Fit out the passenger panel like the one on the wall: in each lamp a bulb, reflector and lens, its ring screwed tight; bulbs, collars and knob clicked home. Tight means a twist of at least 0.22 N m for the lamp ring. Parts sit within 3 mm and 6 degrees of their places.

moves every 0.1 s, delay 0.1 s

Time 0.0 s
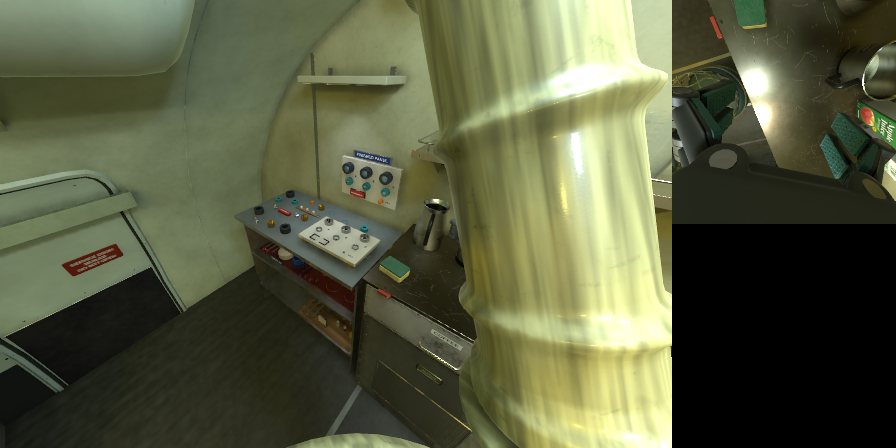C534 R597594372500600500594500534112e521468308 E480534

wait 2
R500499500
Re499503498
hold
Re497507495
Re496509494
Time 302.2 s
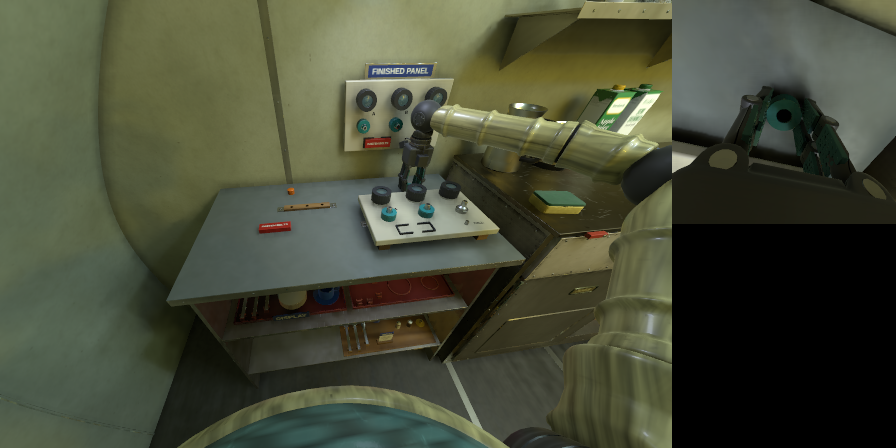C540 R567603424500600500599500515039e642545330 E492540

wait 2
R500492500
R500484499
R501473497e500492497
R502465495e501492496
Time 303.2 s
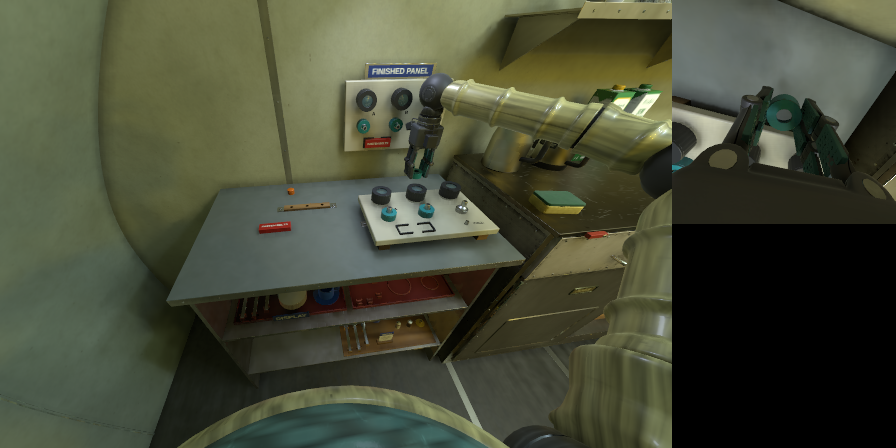C540 R569584419500600500599500515039e645538324 E492540

R516482472e520502479
R518488467e523507476
R520494463e526510472
R522499459e529514468
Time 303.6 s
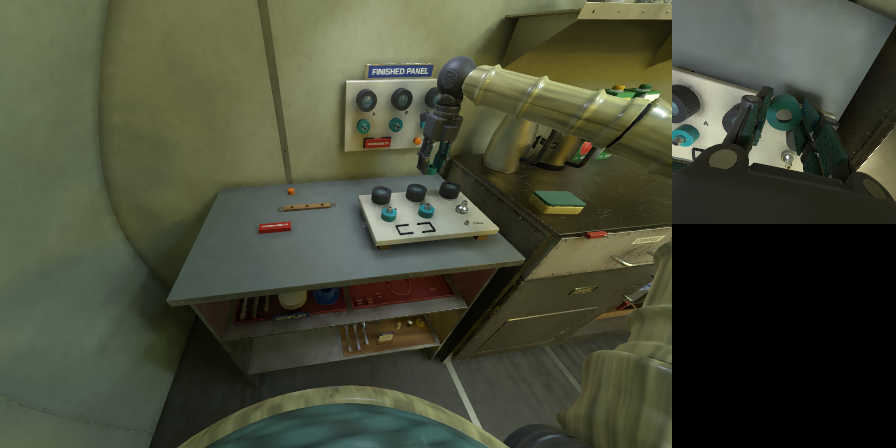C540 R576577406500600501599500515039e655540314 E492540

R524504456
R524508455
R522509459
R518509466
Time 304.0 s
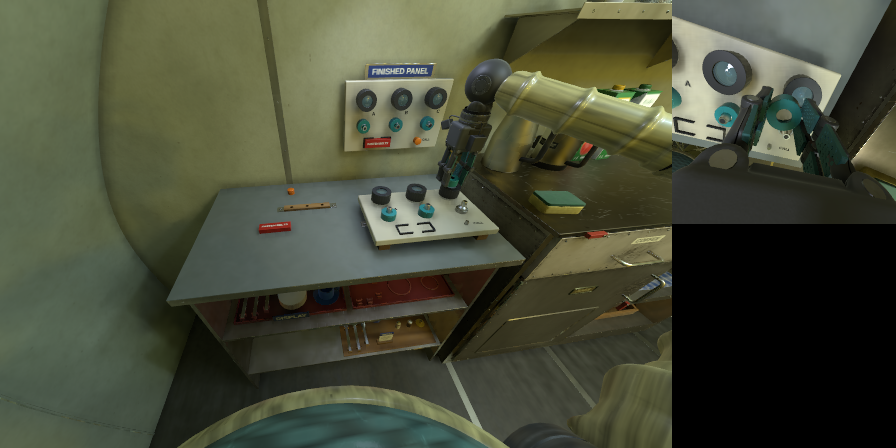C540 R587579388500600501599500515039e667548298 E492540

R513506476
R508504485
R503502493
hold
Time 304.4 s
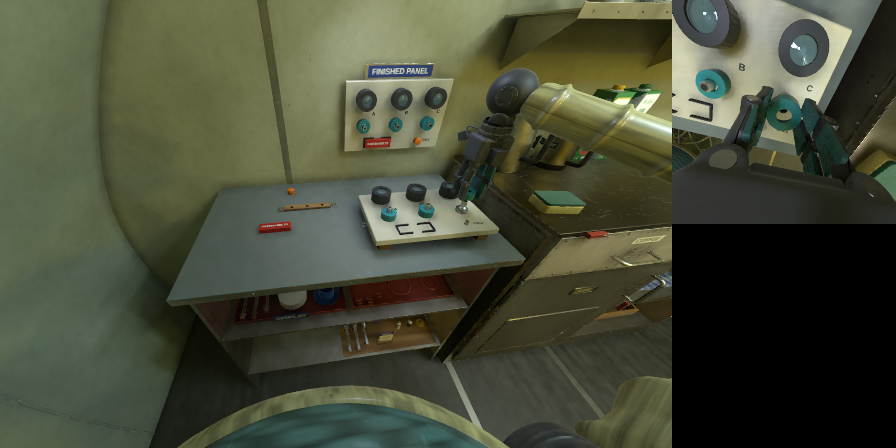C540 R592581379500600500599500515039e671552292 E492540

hold
hold
hold
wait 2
R499505499
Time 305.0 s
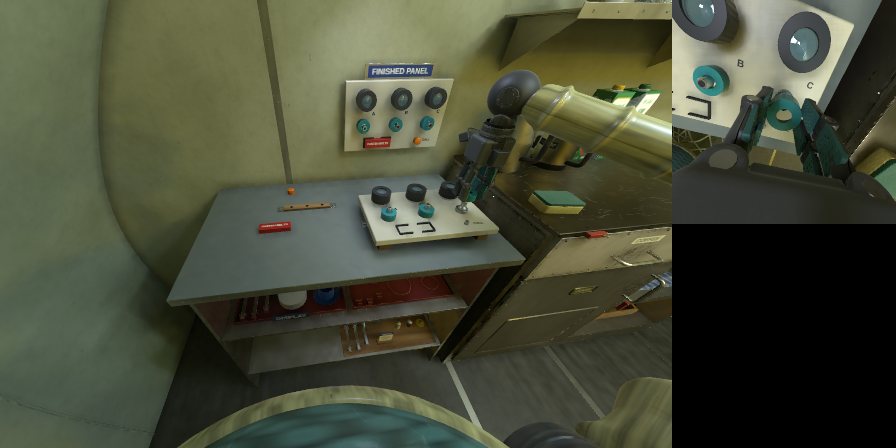C540 R592581379500600500599500515039e671552292 E492540

R499512498
R500516499
R500517500
R499513500
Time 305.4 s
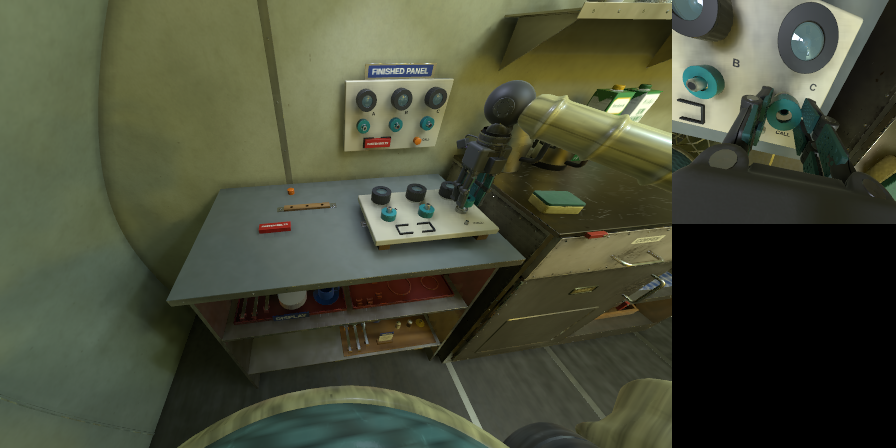C540 R592587378500600500599500515039e671553291 E492540

R499508499
R500505499
R500504500
R499502500
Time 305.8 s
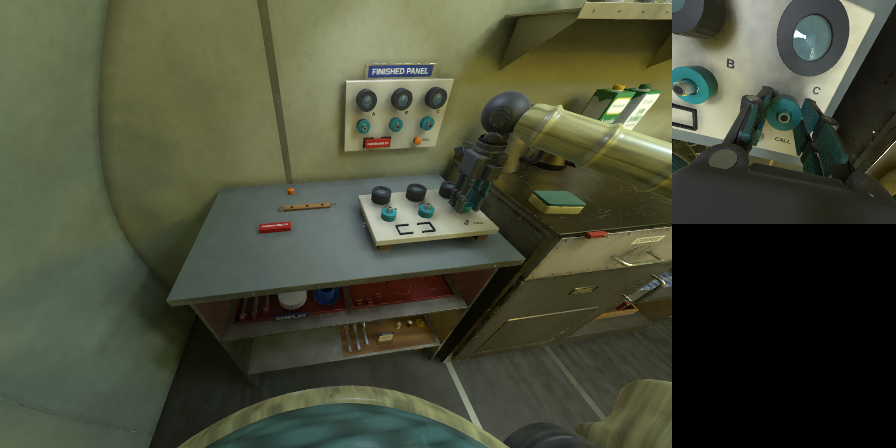C540 R592591378500600500599500515039e672554291 E492540

hold
hold
hold
R500503500e501505500
R500507500
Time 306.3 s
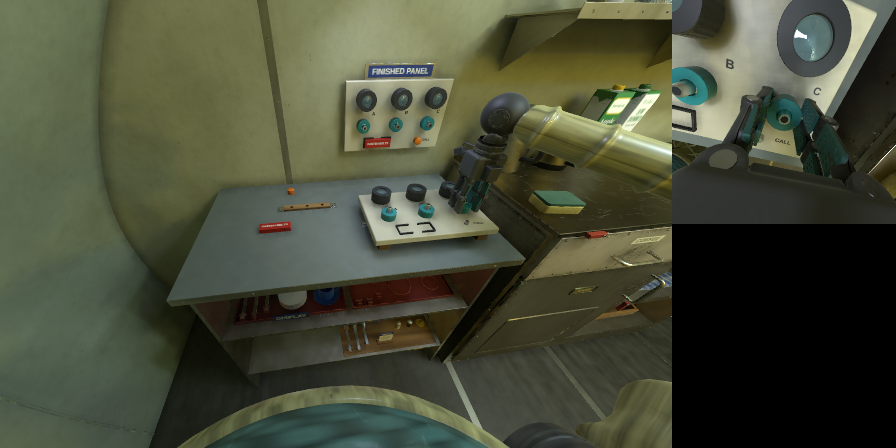C540 R592591378500600500599500515039e672555291 E492540

R500509500
R499509500
R500512500
R500515500
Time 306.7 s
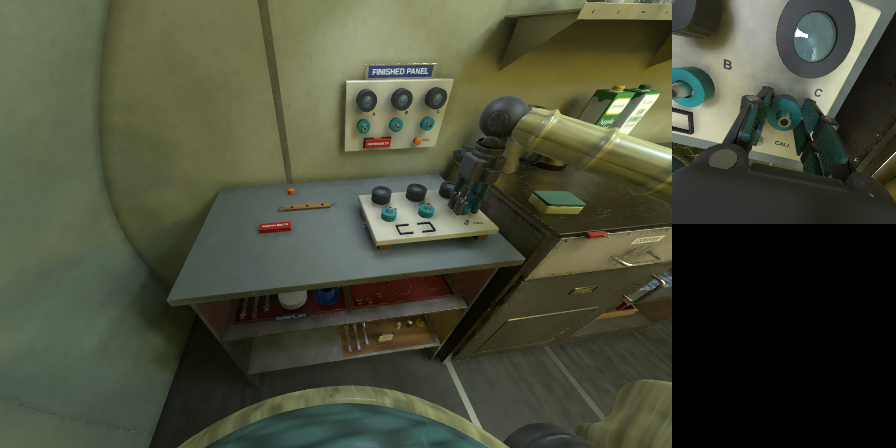C540 R592592379500600500599500515039e672556291 E492540

R500516500
hold
hold
R500511500
R500507500
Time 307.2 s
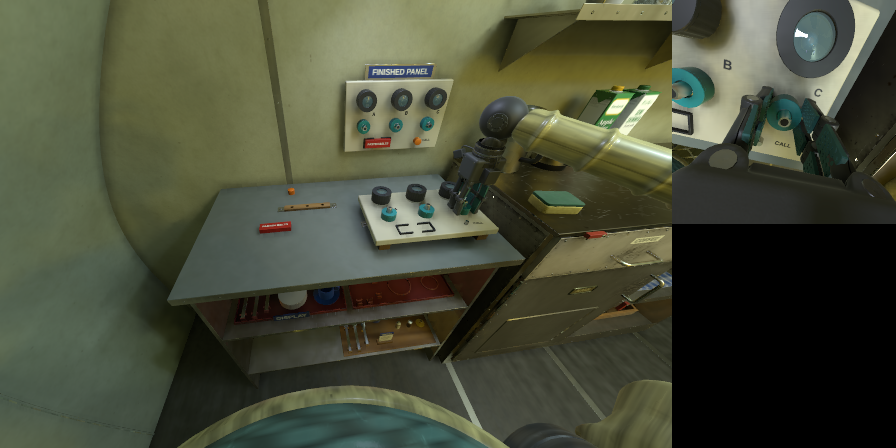C540 R592592379500600501599500515039e673556291 E492540

R500503500
R500499500
R500498500
hold
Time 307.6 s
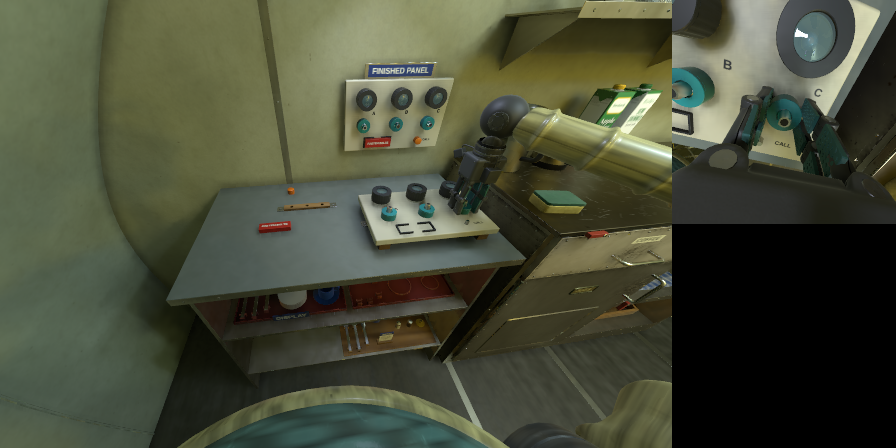C540 R592592378500600500599500515039e672555291 E492540

hold
R500498500500499500515
hold
R500498500499500500500
R499499500
hold
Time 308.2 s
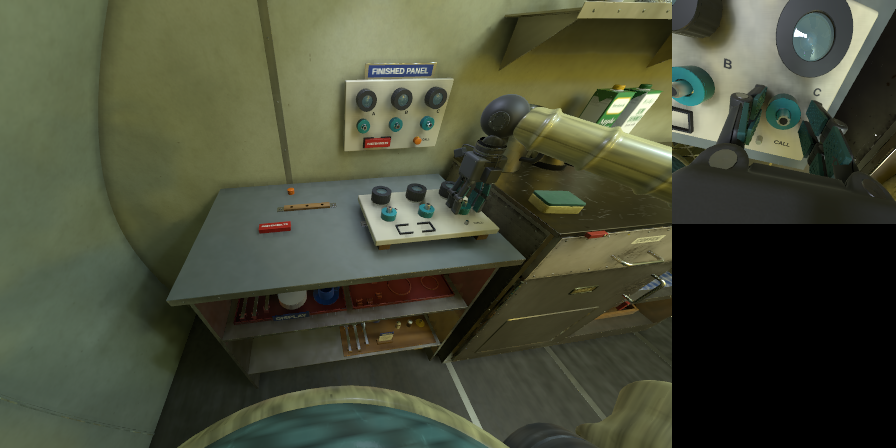C540 R592592378500600500599500515054e672555291 E492540

hold
R499492499
R498484500
R494477501
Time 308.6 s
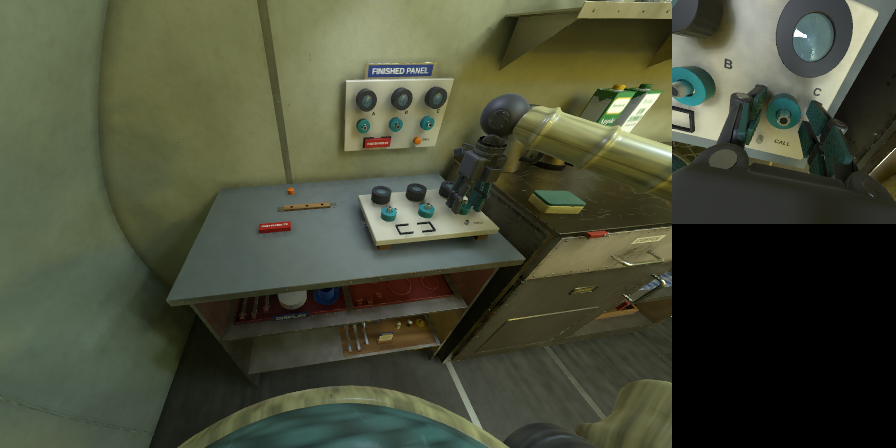C540 R592590378500600500599500515054e672555291 E492540

R490474502
R483475503
R477479505e488485517
R470483507e485484521
